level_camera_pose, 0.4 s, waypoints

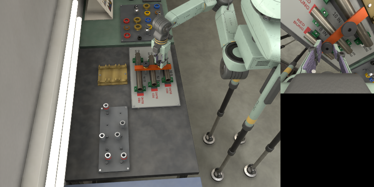R 99 1067 1009, 1 100 -1, -76 1 65, 34. Base. Camera 1165, -1 80 60, 100 1 0
R525767502501600499424501565034 B500500500

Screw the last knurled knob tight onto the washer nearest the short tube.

R524767502501600500412501548044
